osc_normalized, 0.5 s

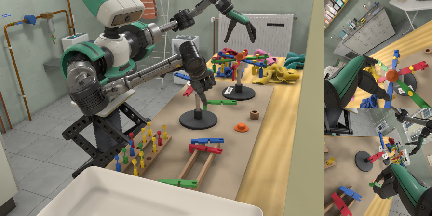R 553 -209 185, 28 11 -96, -34 94 0, 3, tips 15 34 124, 17 58 125, 7 45 62, -10 42 56, -22 42 51. L 562 274 266, 0 -1 -100, -98 -18 0, 96, tips 15 12 123, 21 -106 124, 4 -106 125, -13 -107 122, -28 -104 102. Base. Camera 851 -1135 640, -40 80 -44, 91 42 -7

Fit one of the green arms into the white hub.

[-0.160, 0.649, 0.285, 0.021, -0.044, 0.183, 1.00, 0.000, 0.000, 0.000, 0.000, 0.000, 0.000, 0.000, 0.000, 0.000, 0.000, 0.000, 0.000, 0.000, 0.000, 0.000, 0.000, 0.000, 0.000, 0.000, 0.000, 0.000, -1.00, 0.000, 0.000, 0.000, 0.000, 0.000, 0.000, 0.000, 0.000, 0.000, 0.000, 0.000, 0.000, 0.000, 0.000, 0.000, 0.000, 0.000, 0.000]
